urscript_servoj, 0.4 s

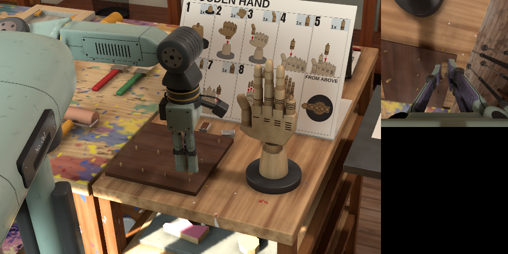R joints -15 106 76 122 69 93 -11, 479 -296 65, 0 0 -100, -99 15 0, 15. Torso joints 616. Base. Camera -573 -428 799, 84 10 -53, 8 -100 -6
servoj([-0.2558, 1.8515, 1.3351, 2.1234, 1.2075, 1.6166, -0.1906])
rq_move(224)
set_torso([0.616])
set_base([0.000, 0.000, 0.0000])

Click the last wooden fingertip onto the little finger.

servoj([-0.0646, 1.9668, 1.2588, 1.9012, 1.0887, 1.7154, -0.2159])
rq_move(255)
set_base([0.000, 0.000, -0.0001])
